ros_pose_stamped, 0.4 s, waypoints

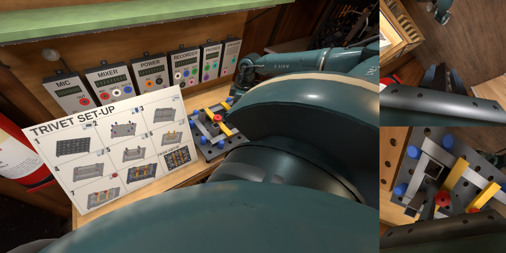R 256 -570 103, 0 0 -100, -42 91 0, 36. L 272 309 218, 1 -1 -100, -45 89 -1, 36. Base. Head -49 48. Camera 81 -59 549, 44 -50 -74, -75 -66 0
right_pose: {position: {x: 0.2556, y: -0.5704, z: 0.1034}, orientation: {x: 0.212, y: -0.977, z: -0.002, w: 0.001}}
right_gripper: {position: 0.0358}
left_pose: {position: {x: 0.2716, y: 0.3091, z: 0.2177}, orientation: {x: -0.230, y: 0.973, z: -0.005, w: 0.005}}
left_gripper: {position: 0.0358}
base: {forward: 0.0000, left: 0.0000, turn_left: 0.000}
head: {pan: -0.850, tilt: 0.840}

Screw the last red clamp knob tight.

right_pose: {position: {x: 0.2554, y: -0.5704, z: 0.1037}, orientation: {x: 0.075, y: -0.997, z: -0.002, w: 0.001}}
right_gripper: {position: 0.0259}
left_pose: {position: {x: 0.2712, y: 0.3093, z: 0.2175}, orientation: {x: -0.230, y: 0.973, z: -0.005, w: 0.004}}
